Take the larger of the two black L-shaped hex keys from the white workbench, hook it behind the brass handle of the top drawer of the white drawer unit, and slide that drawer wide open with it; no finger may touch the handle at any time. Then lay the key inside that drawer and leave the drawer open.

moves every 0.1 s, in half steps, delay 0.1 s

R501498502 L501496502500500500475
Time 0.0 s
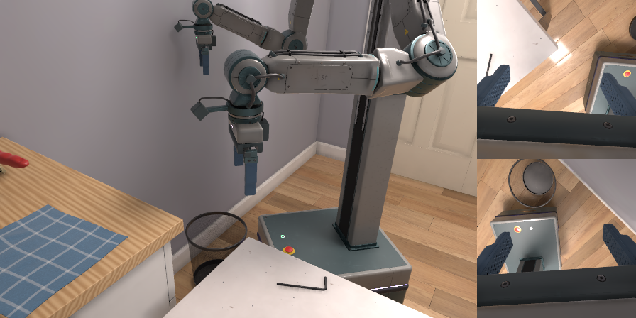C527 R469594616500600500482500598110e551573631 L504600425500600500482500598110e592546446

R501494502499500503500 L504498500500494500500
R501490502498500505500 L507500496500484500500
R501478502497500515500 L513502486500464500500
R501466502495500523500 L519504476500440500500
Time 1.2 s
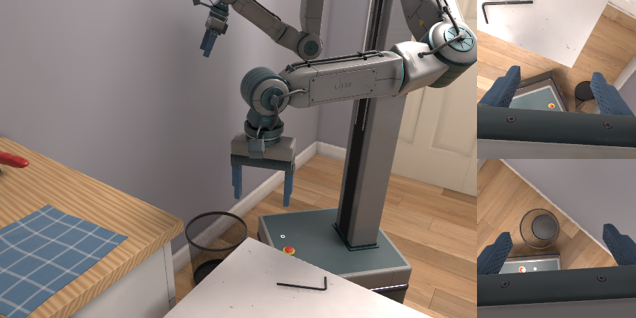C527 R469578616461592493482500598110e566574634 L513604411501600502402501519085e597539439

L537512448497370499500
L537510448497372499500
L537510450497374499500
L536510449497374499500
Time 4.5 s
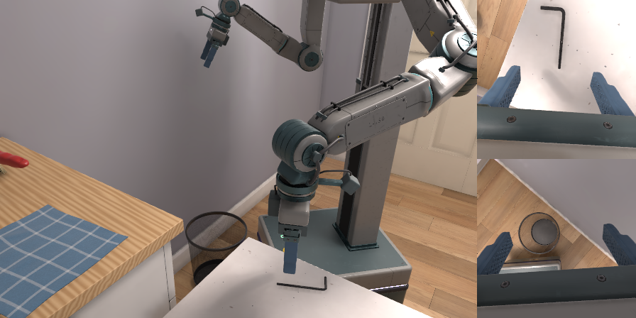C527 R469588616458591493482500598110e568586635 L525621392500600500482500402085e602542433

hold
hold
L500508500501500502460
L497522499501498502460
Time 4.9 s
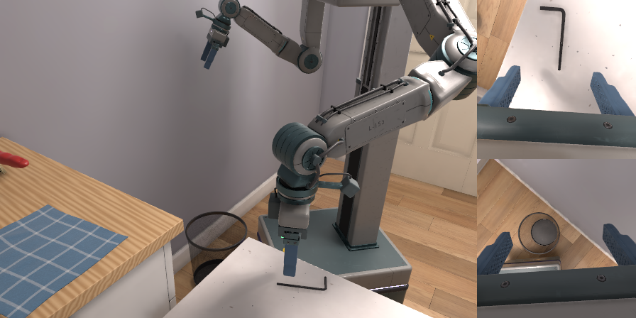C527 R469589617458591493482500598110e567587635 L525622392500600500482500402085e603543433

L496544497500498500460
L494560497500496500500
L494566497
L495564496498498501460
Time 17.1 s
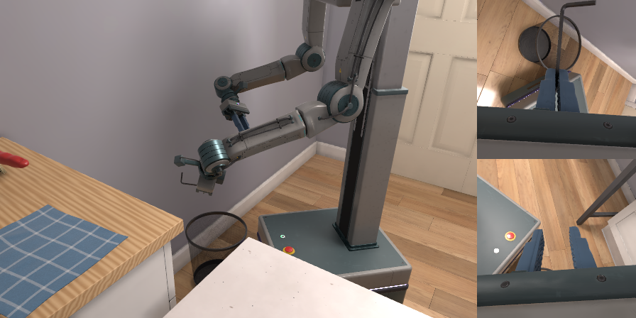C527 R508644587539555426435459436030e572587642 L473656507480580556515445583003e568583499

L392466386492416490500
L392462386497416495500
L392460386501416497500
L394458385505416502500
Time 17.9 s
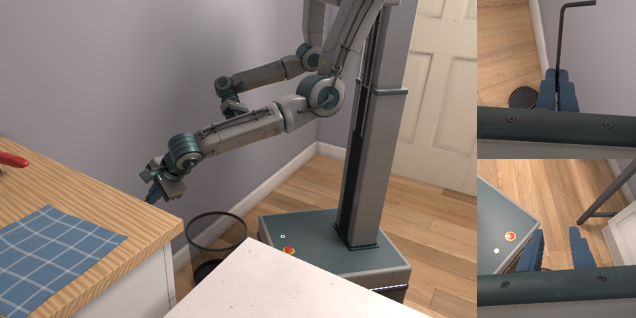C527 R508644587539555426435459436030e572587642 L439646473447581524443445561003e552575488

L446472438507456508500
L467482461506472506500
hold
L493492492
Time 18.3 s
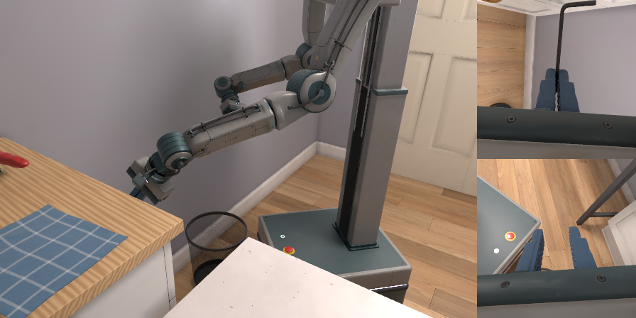C527 R508644587539555426435459436030e572587642 L430642463439578514433440543003e545572485

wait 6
L502496504
hold
hold
hold
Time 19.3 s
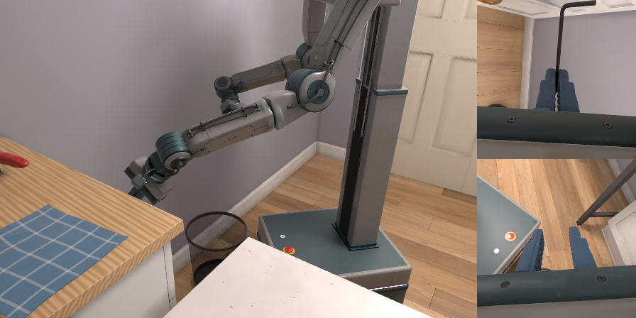C527 R508644587539555426435459436030e572587642 L430642463439578514432440542003e545571485

L497496486497498499500
L490496469
L481496453
L473496446
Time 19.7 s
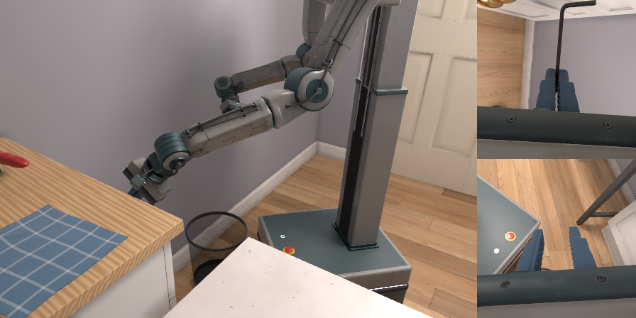C527 R508644587539555426435459436030e572587642 L429641460439578512432440542003e544570484

L471496447
L472494454
L480490468
L487484480
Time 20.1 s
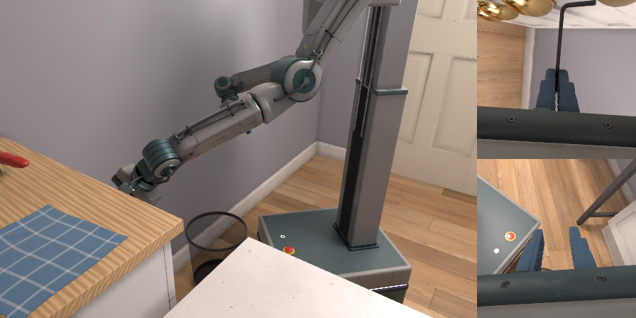C527 R508644587539555426435459436030e572587642 L424642452439578512432440542003e535563480

L495474491
L501468497
L502466499
L504472503
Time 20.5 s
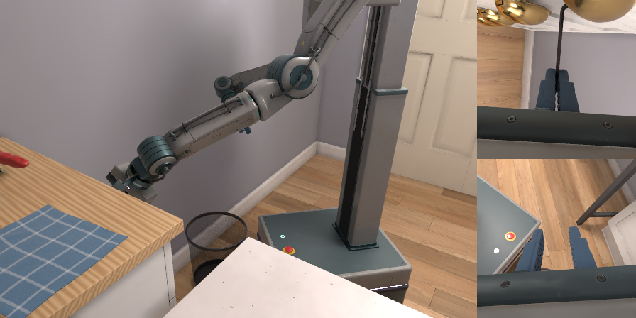C527 R508644587539555426435459436030e572587642 L423638450439578512432440542003e533561479

L508480511
L512488518
L518492524
L520496528
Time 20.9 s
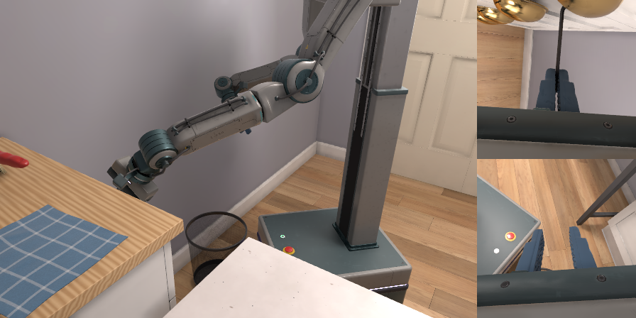C527 R508644587539555426435459436030e572587642 L424636452439578512432440542003e536563479

L523496533
L529498545
L542498559501502502500
L552496574505506504500
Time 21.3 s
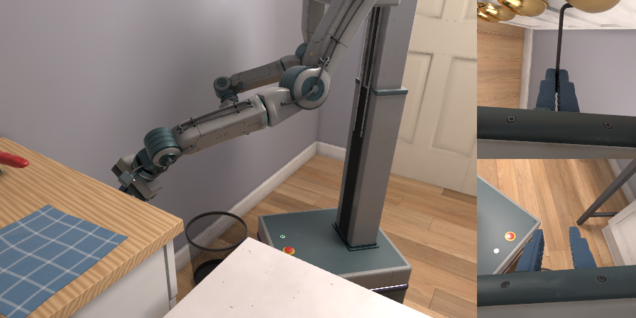C527 R507645586539555426435460436030e572587642 L426636454438578511432440542003e541567480

L558496585506508506500
L561498590508508510500
L565500599508508511500
L573502608509510513500
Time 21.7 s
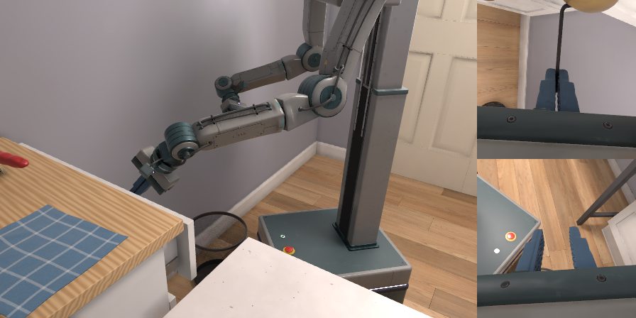C527 R508644587539555426435459436030e572587642 L435635467436575515435437542003e552575485

L580500618511512512500
L584500625512512514500
L585498627512512514500
L584498625512512514500
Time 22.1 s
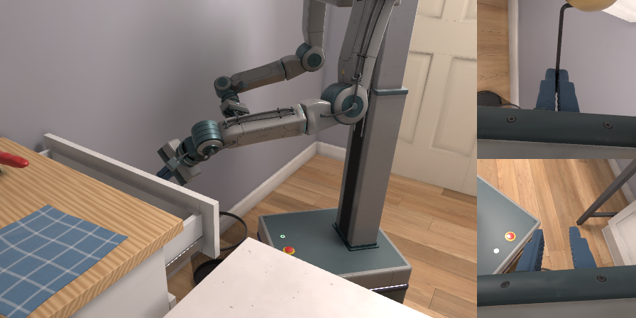C527 R508644587539555426435459436030e572587642 L446636483432570522442430542003e569582492

L584498625512512514500
L583498623511512512500
L583498623511512512500
L583498623511512512500
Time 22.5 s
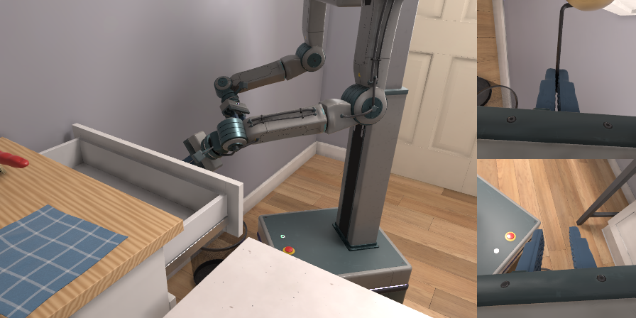C527 R508644587539555426435459436030e572587642 L459636501429563530449424541003e584586502

L583498623512512514500
L584498625514512513500
L584498625514512513500
L582498621513512511500
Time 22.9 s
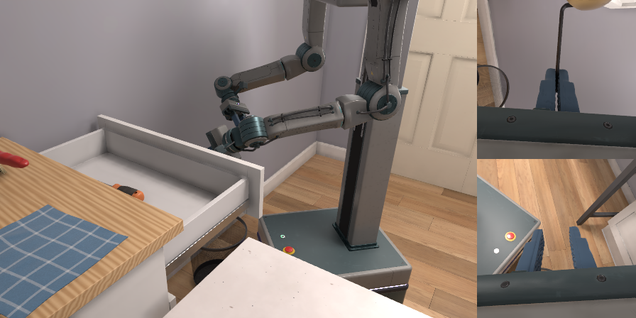C527 R508644587539555426435459436030e572587642 L472636520426556538457418538003e598587513

L578498614510510510500
L572498602510510510500
L560498585509508509500
L549498569508508507500
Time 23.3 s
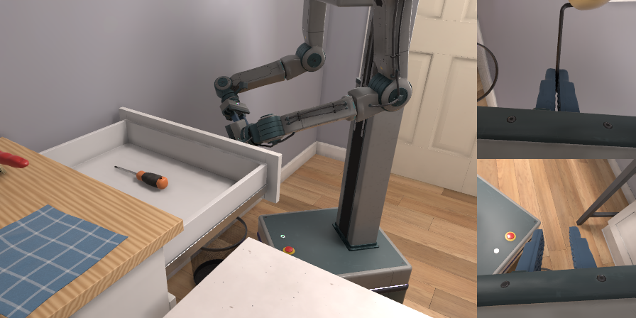C527 R508644587539555426435459436030e572587642 L484636536425549544464414535003e610585526

L535498552
L526498538504504503500
hold
L509498513501502502500
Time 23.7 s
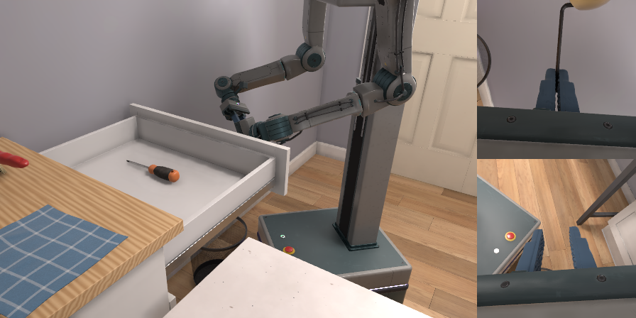C527 R508644587539555426435459436030e571587642 L490636544425546548467412533003e615582533

hold
hold
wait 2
L501500497
L497504495
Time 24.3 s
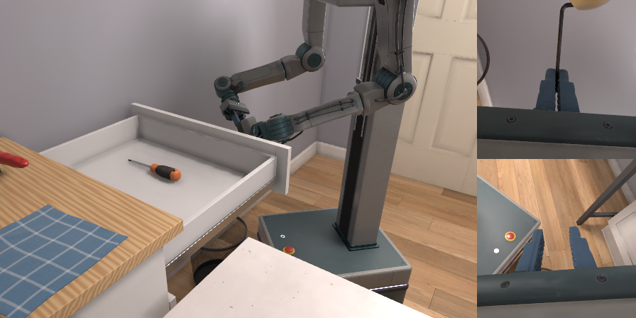C527 R508644587539555426435459436030e571587642 L490636545425546548467411533003e616582534

L498518492499502498500
L499528494498502496500
L504532498497504495500
L512524505495508496500
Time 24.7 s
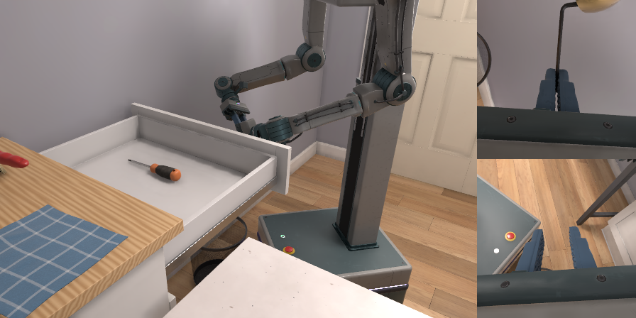C527 R508644587539555426435459436030e571587642 L490638544426546549467412533003e615583533

L529506516493518492500
L546484525492528489500
L547444515491538487500
L540408499489544488500
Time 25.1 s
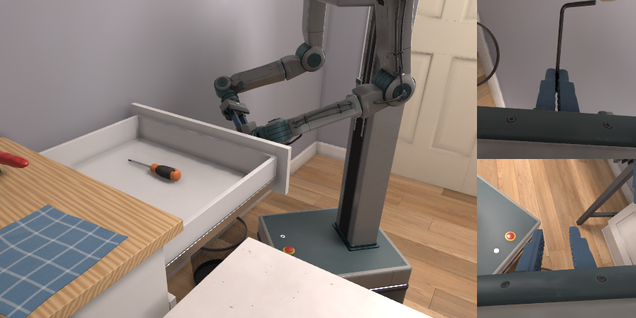C527 R508644587539555426435459436030e571587642 L493641546432551552466414539003e615583532

L531380481490546490500
L522364470490548494500
L517356464491548496500
L509356458489548497500
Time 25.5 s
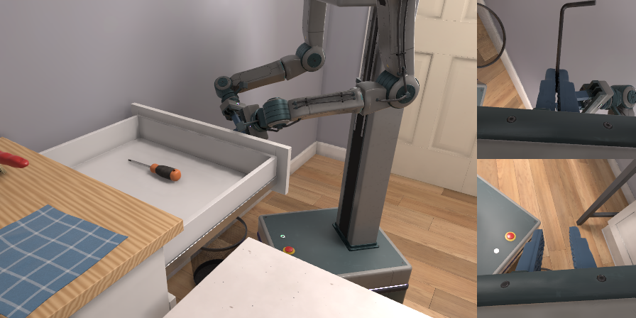C527 R508644587539554426435459436030e571587642 L498625545448557563472419551003e615583527

L497368445486542496500
L483388427479536495500
L463418404468528495500
L448448385456520494500
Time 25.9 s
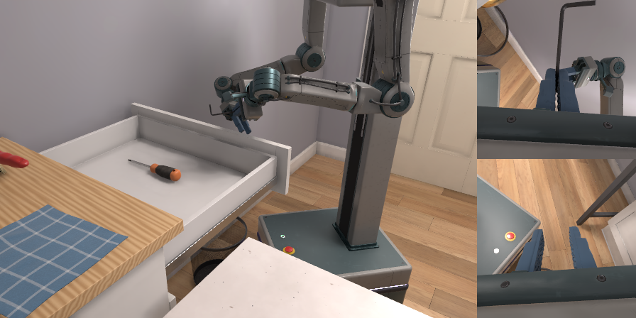C527 R508644587539555426435459436030e571587642 L498605537465563569484423562003e605586513

L437472373447516495500
L434488367440514494500
L435498369435512494500
L437504373433512494500
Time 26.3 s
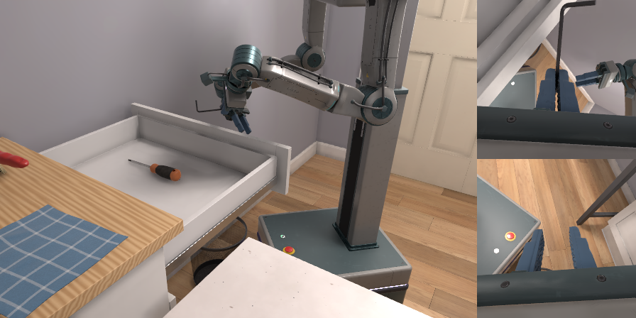C527 R508644587539555426435459436030e572587642 L489599519473580554490441580003e588586499

L439508376431512494500
L441514380433514494500
L445530382434514495500
L445550387437512493500
